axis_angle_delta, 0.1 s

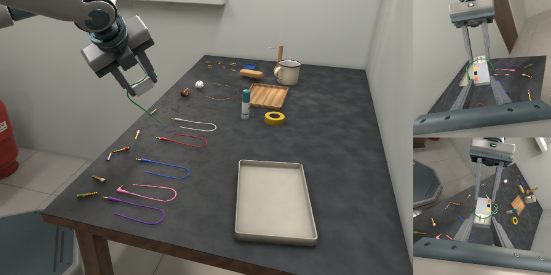R 542 -334 228, 32 54 -78, 90 9 43, 47. L 546 -250 205, 29 -85 -43, -90 -8 -43, 47. Camera 460 -1113 532, 25 83 -50, 96 -29 0

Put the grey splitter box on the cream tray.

right position: 0.0 0.0 0.0; rotation: -0.94 -0.24 0.24 0.1; gripper: 3.7
left position: 0.0 0.0 0.0; rotation: -0.93 -0.32 0.15 0.2; gripper: 3.7
